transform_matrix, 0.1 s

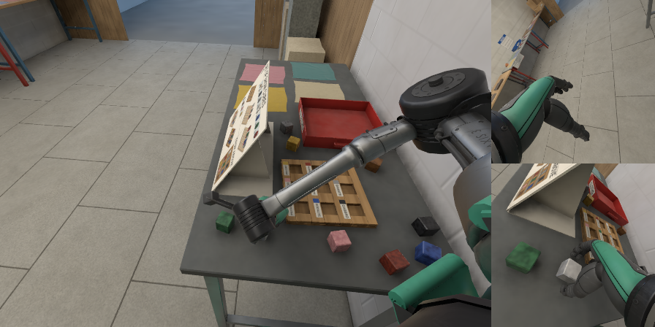R 358 -215 34, -1 1 -100, 62 -78 -1, 67, tips 15 6 124, 24 88 126, 6 88 125, -10 40 66, -21 39 60. L 431 444 332, 0 0 -100, -100 0 0, 96, tips 15 12 123, 21 -106 124, 4 -106 125, -13 -107 122, -28 -104 102. Base. Head -25 42. Camera 96 -35 572, 64 -31 -70, -42 -91 2
right matrix: 0.781 0.624 -0.005 0.358 0.624 -0.781 0.008 -0.215 0.001 -0.010 -1.000 0.034; gripper: 0.067; thumb: 0.015 0.006 0.124; index: 0.024 0.088 0.126; middle: 0.006 0.088 0.125; ring: -0.010 0.040 0.066; little: -0.021 0.039 0.060
left matrix: -0.001 -1.000 -0.002 0.431 -1.000 0.001 -0.001 0.444 0.001 0.002 -1.000 0.332; gripper: 0.096; thumb: 0.015 0.012 0.123; index: 0.021 -0.106 0.124; middle: 0.004 -0.106 0.125; ring: -0.013 -0.107 0.122; little: -0.028 -0.104 0.102
base: 0.000 0.000 0.000
head: -0.437 0.733

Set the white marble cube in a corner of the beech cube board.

right matrix: 0.781 0.624 -0.005 0.358 0.624 -0.781 0.008 -0.217 0.001 -0.009 -1.000 0.028; thumb: 0.015 0.005 0.124
